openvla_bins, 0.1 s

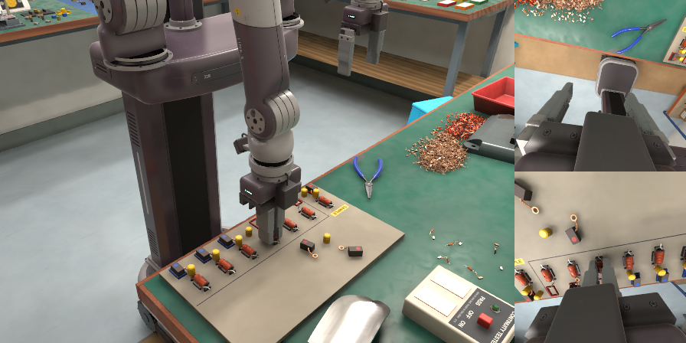R 23 104 762, 1 85 53, -73 37 -58, 11. L 223 -237 969, 0 84 54, -72 37 -58, 94. Base. Camera 526, -1 -84 -54

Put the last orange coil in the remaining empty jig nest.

128 128 128 128 128 128 72 128 128 128 128 128 128 255 128 128 128
